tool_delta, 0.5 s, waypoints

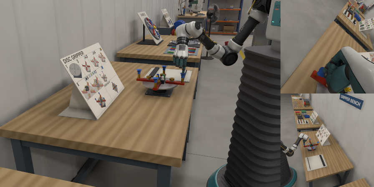R 234 370 1294, 0 100 -1, -21 0 -98, 0, tips 21 44 80, 17 48 125, 6 43 74, -10 40 66, -23 38 60. Base. Camera 1327, 0 36 93, 100 -1 0

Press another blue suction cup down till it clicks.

R500500516500500500500t500500500i500499500m500500500r500500500l500500501 B500500500
